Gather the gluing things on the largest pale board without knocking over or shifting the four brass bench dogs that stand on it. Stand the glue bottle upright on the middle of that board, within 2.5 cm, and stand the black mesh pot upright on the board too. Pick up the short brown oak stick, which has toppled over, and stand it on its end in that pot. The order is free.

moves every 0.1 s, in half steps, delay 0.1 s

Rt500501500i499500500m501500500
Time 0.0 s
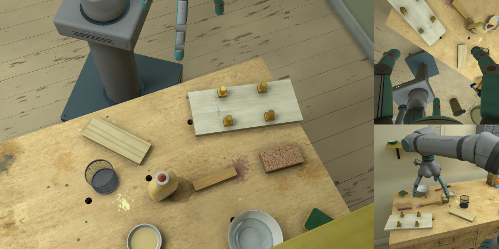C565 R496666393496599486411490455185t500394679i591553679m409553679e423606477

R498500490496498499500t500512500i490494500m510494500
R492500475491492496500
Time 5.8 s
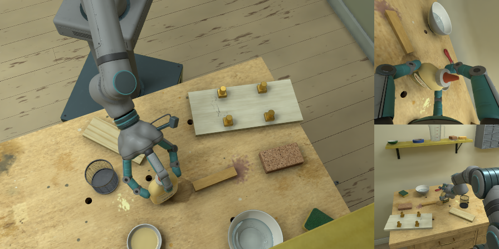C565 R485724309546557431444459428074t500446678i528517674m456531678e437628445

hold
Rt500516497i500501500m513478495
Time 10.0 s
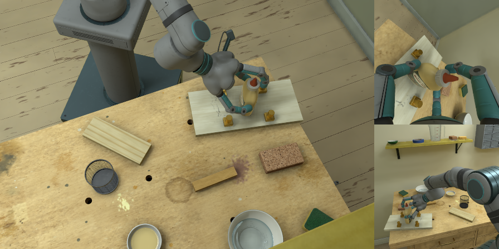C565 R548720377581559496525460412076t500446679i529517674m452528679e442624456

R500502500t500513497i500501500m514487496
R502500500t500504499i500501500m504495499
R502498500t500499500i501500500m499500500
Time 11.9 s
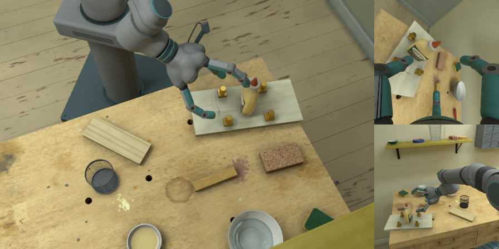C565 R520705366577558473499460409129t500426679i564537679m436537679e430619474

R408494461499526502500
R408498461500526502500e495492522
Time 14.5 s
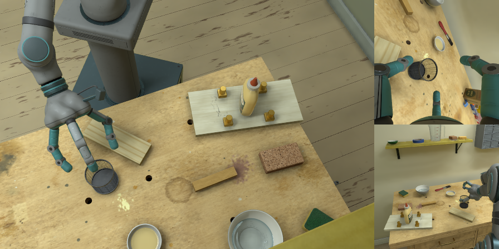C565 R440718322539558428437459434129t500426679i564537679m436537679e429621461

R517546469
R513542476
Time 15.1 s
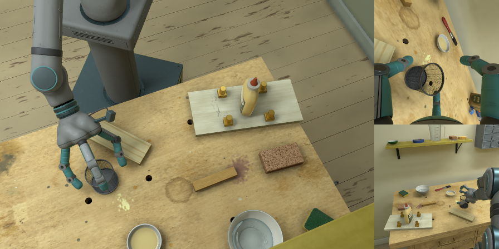C565 R443728315539558428437459434129t500426679i564537679m436537679e429626451

hold
hold
R499502502t500511500i490494500m510495500
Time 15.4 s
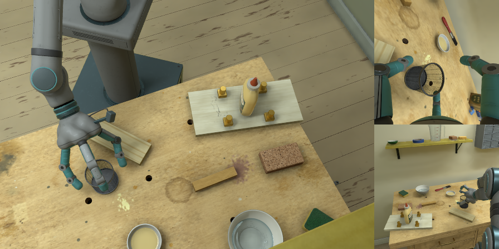C565 R443728315539558428437459434129t500426679i564537679m436537679e429626451

R499504502t500512500
R499504502i490494500m510494500
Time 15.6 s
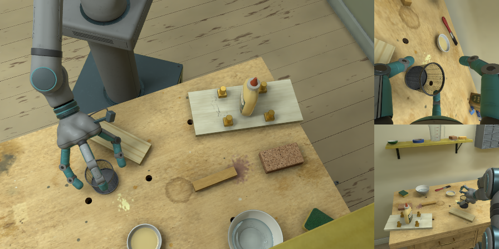C565 R443729316538558428437459434112t500434679i557533679m443533679e429626451

Rt500511500i490494500m510494500
Rt500511500i490494500m510494500
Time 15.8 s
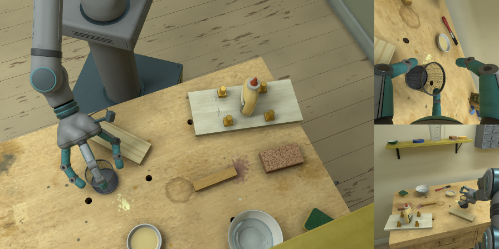C565 R443729316538558428437459434102t500439679i552530679m447530679e429626451

Rt500512500i489494500m511494500
Ri494496500m507496500
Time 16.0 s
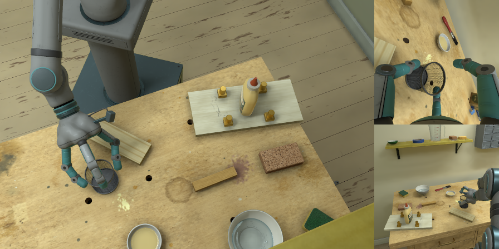C565 R443729316539558428437459434086t500448679i546526679m454527679e429626451

Rt500506498i494496498m507496498
R500500500t500510497i489493496m513492496
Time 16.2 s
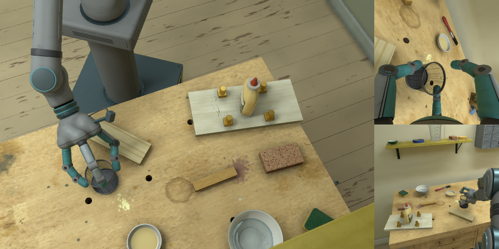C565 R443729316539558428437459434081t500450679i542524679m456526679e429626451

Rt500516495i482490494m520487493
hold
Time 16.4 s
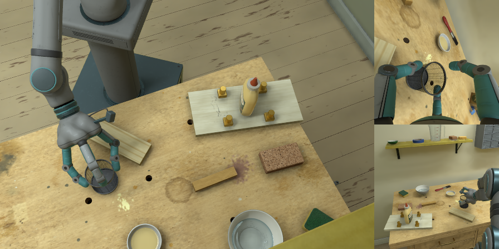C565 R443729316539558428437459434071t500451678i533519676m460528678e429626451

Rt500518495i489494496m518483493
R500496502i495497499m515481494
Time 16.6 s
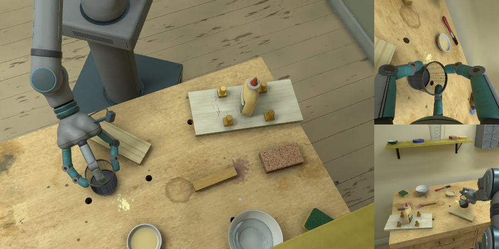C565 R443729316539558428437459434064t500452678i525514673m462529678e429626451

R503482503m514480494
R507466504500496500500t500516496
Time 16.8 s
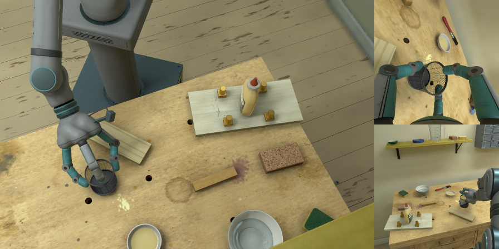C565 R443728316539558428437459434062t500452678i523513673m462529678e429626452

R520452514500490500500i501501500m513479493
R535444524500484500500t500514496i502502501m511479494
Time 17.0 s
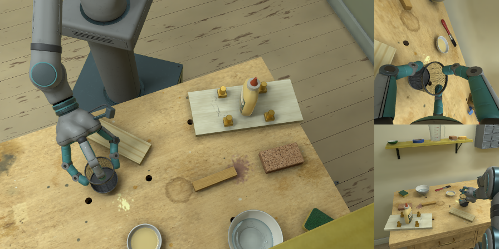C565 R445723318541558429440459432062t500452678i523513673m461529678e429624455

R551446539500478500500t500513497i504502502m510480495
R566454550500474500500t500513497i504502502m509481495
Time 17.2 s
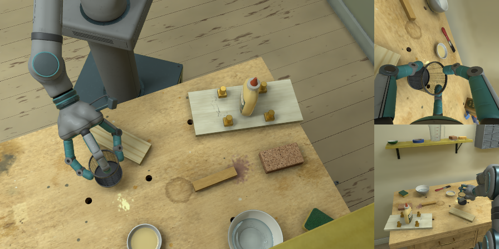C565 R451717322547558433445459427064t500452679i525515674m460528679e430621459

R575462553500472500500
R580470556500472500500
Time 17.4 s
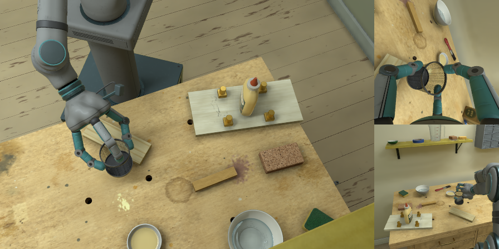C565 R459712328553557438453459422066t500451679i527515675m459527679e431620464

R580478558502472500500i500500499m512483494
R582482558502470500500t500515496i499499499m513482494
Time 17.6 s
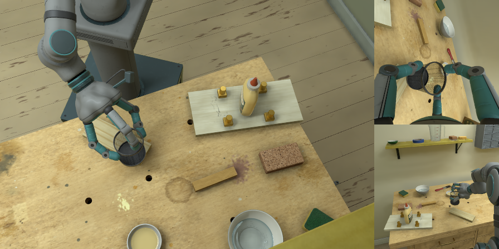C565 R468710335559558444462459417067t500451679i527516675m458526679e431619468

R582484558500472500500i498499499m514482494
R582488558500472500500t500516495i497499499m515481493
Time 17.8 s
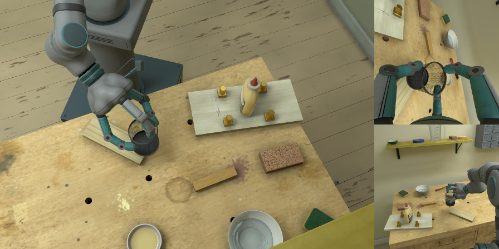C565 R478708342565558450471459414066t500451679i526515674m458526679e431619471

R582490558502472500500t500517495m515480493
R582492558502474500500t500516495
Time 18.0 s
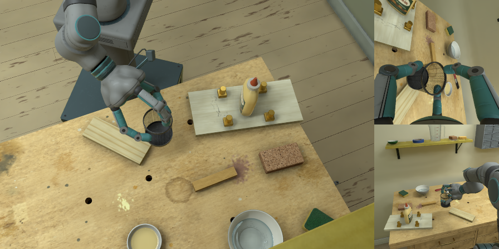C565 R487707349569558458480459411065t500452679i525515673m458527679e431619473

R582494558500474498500
R582498558500474498500i501500500
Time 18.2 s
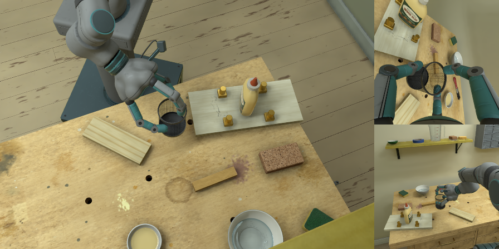C565 R497706355573558464488459410064t500452679i524514673m458527679e430619474

R578500557502476500500
R573500552500478500500m514480494
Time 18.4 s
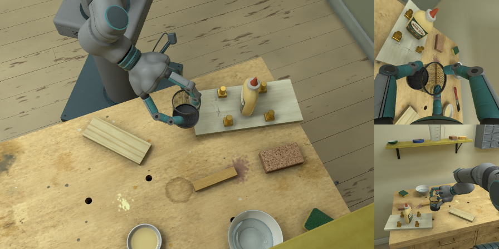C565 R508706363577558473499459409065t500452679i525514673m458527679e430618474

R564504544500482498500
R552508536501484498500
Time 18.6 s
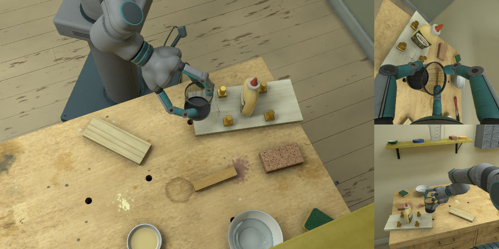C565 R515707368579558477504459409065t500452679i525515673m458526679e430618474

R540510529500488500500
R530512521500492500500
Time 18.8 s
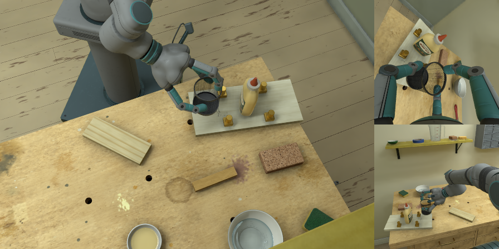C565 R518708371579558480507459409065t500452679i525515673m458526679e430619473

R515506511
hold
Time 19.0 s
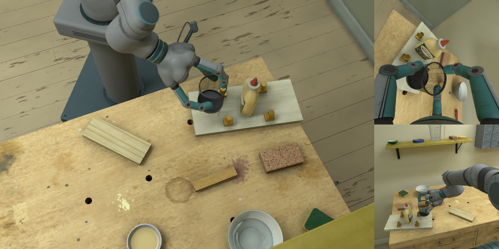C565 R520709372579558482509459409065t500452679i525515673m458526679e430619472

R500498500500498500500
hold
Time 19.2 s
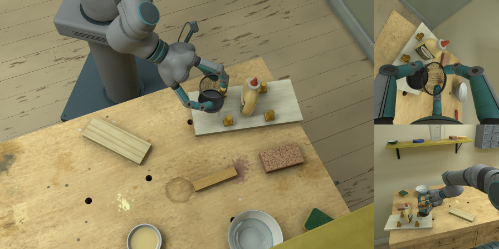C565 R520709372580558482509459409065t500452679i525515673m458526679e431619472

R498502500
R498520500502500500500
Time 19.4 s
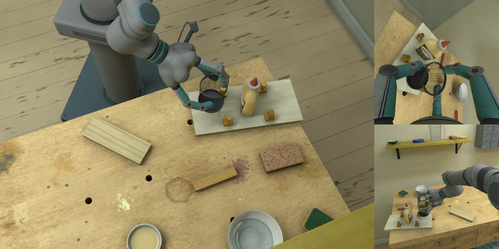C565 R520709372580558482510459409065t500452679i525515673m458526679e431619472

R496538501
R496548501502502500500
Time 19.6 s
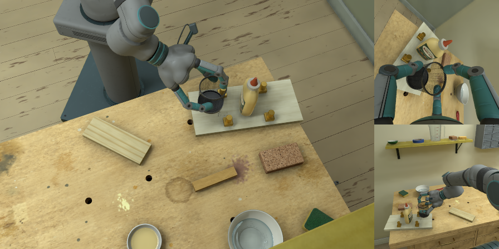C565 R520714373580558483510460409065t500452679i525515673m458526679e431620470

R498546500
R499542502
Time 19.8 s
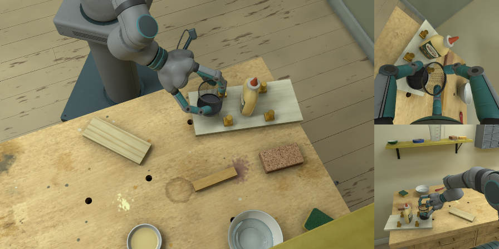C565 R520719373580558483509460409065t500452679i525515673m458526679e432621468

R498532500e505514488
R500524500
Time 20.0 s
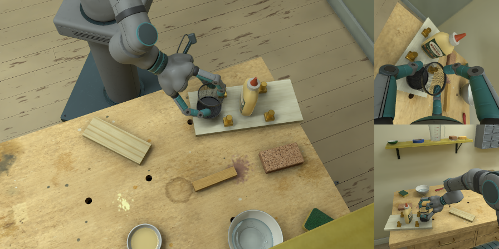C565 R519723373580558483509460409065t500452679i525515673m458526679e433622466

R500516500
R500508500
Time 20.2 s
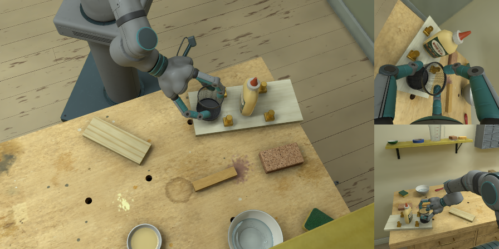C565 R520725373580558483509460409065t500452679i525515673m458526679e433623465

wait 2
Rt500508498m508491497
R502500500t500499500m501500500
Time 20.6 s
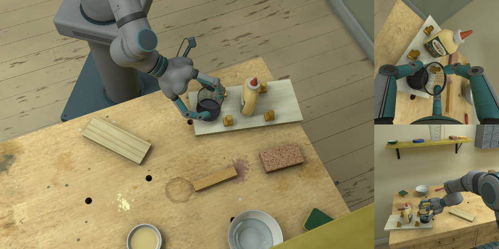C565 R519725373580558482509460409065t500452679i525515673m458527679e433623465

R502498500t500498500i502501500m498501500
R502496500t500496500i504502500m496501500
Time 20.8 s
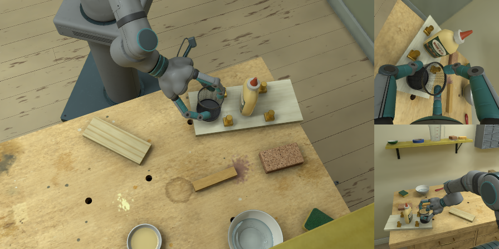C565 R520725373580558483509460409069t500450679i526515673m456529679e434623465

R502496500t500490500i516509503m491503500
Rt500480500i527515505m482507499
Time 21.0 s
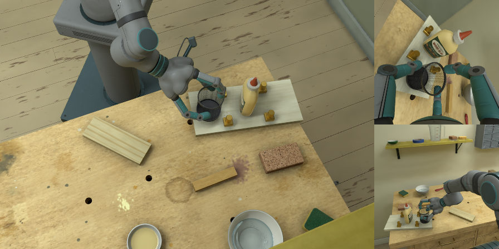C565 R520725373580558483509460409076t500446679i530517674m454529679e434623465

Rt500487500i525514504m488505499
Rt500494500i517510502m494502500
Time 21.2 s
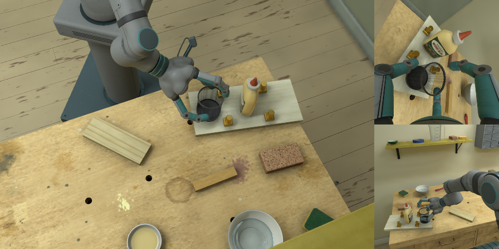C565 R520725373580558482509460409107t500433679i549528678m443534679e434623466

Ri508505501
R500496500
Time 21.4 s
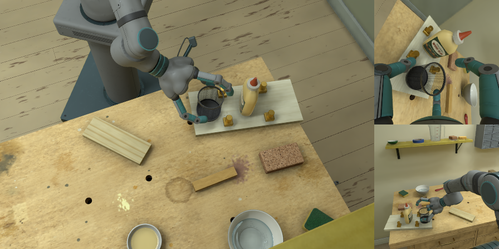C565 R520725373580558482509460409112t500433679i555532678m442534679e434623466

R494480501
R487462499i501501500
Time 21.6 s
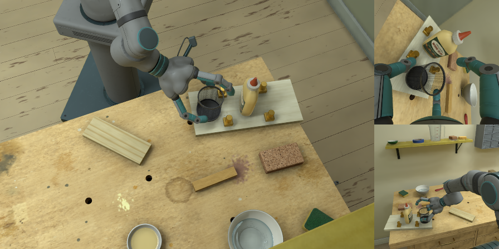C565 R519723373580558482509460409113t500433679i557533679m442533679e433622467

R482444492500496500500
R473434484500494500500
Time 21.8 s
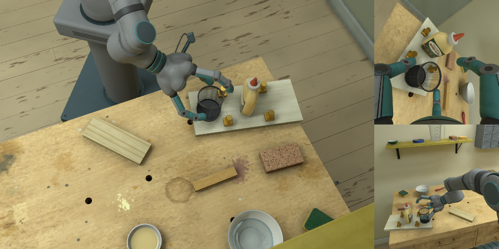C565 R517717372580558483510460409113t500433679i557533679m442533679e432621469

R467434459500490500500
R465446434498486500500
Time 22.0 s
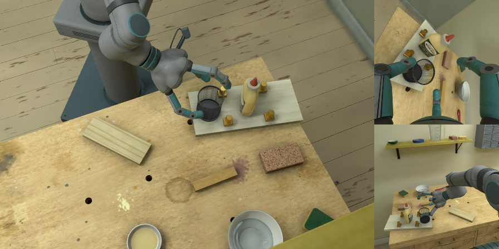C565 R514709368581558486513460409113t500433679i557533679m442533679e432620468

R466470420498484500500
R472492410498484499500
